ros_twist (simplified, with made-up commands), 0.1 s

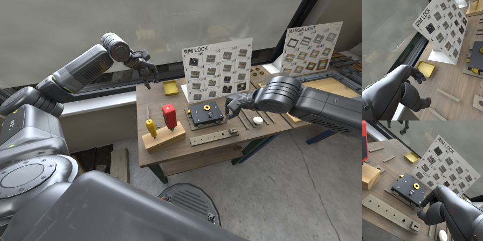R 461 -36 150, -2 1 -100, 82 58 -2, 0, tips 15 37 124, 16 55 126, 6 45 62, -10 42 56, -22 41 51. L 516 354 173, -8 -12 -99, -100 5 8, 46, tips 15 -17 124, 23 -77 125, 6 -77 126, -10 -40 66, -22 -39 59. Base. Head 21 51. Camera 96 28 560, 54 23 -81, 36 -93 -2

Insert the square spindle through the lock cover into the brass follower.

right_twist: {linear: {x: 0.108, y: 0.113, z: 0.117}, angular: {x: 0.00, y: 0.00, z: -0.07}}
right_gripper: {position: 0.000}
right_thumb: {thumb_x: 0.000, thumb_y: 0.000, thumb_z: 0.000}
right_index: {index_x: 0.000, index_y: 0.000, index_z: 0.000}
right_middle: {middle_x: 0.000, middle_y: 0.000, middle_z: 0.000}
right_ring: {ring_x: 0.000, ring_y: 0.000, ring_z: 0.000}
right_little: {little_x: 0.000, little_y: 0.000, little_z: 0.000}
left_twist: {linear: {x: 0.000, y: 0.000, z: 0.000}, angular: {x: 0.00, y: 0.00, z: 0.00}}
left_gripper: {position: 0.046}
left_thumb: {thumb_x: 0.000, thumb_y: 0.000, thumb_z: 0.000}
left_index: {index_x: 0.000, index_y: 0.000, index_z: 0.000}
left_middle: {middle_x: 0.000, middle_y: 0.000, middle_z: 0.000}
left_ring: {ring_x: 0.000, ring_y: 0.000, ring_z: 0.000}
left_little: {little_x: 0.000, little_y: 0.000, little_z: 0.000}
cmd_vel: {linear: {x: 0.000, y: 0.000}, angular: {z: 0.00}}
head: {pan: 0.00, tilt: 0.00}
